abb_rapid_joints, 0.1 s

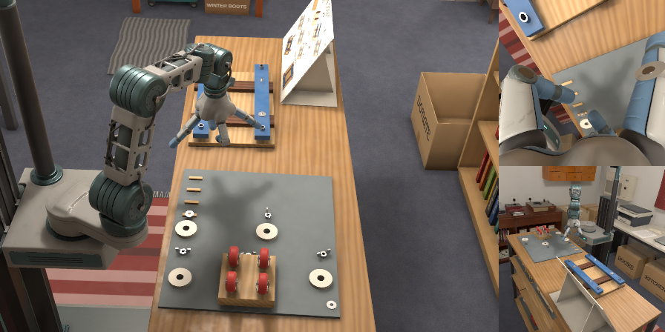R joints 28 -85 13 97 0 69 126, 410 240 157, 0 1 -100, 38 -93 -1, 34, tips 0 -27 128, 124 0 138, 0 27 127, -124 0 138. Torso joints 588. Base. Camera 506 -1159 1308, 0 75 -67, 100 2 2
MoveAbsJ [28.2,-85.4,12.8,97.2,-0.4,69.3,125.6], vmax, fine, tool0;
g_MoveTo 34.2;
Set_thumb [0.0,-26.7,127.8];
Set_index [124.1,0.0,137.9];
Set_middle [0.0,26.5,127.4];
Set_ring [-123.9,0.0,138.2];
Set_torso [588.2];
Set_base [0.0,0.0,0.0];

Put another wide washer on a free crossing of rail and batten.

MoveAbsJ [32.0,-79.3,12.6,95.9,-0.7,70.9,120.9], vmax, fine, tool0;
g_MoveTo 34.4;
Set_thumb [0.0,-26.7,127.7];
Set_index [123.4,0.0,138.3];
Set_middle [0.0,26.1,127.3];
Set_ring [-123.4,0.0,138.9];
Set_base [-0.1,0.0,0.0];
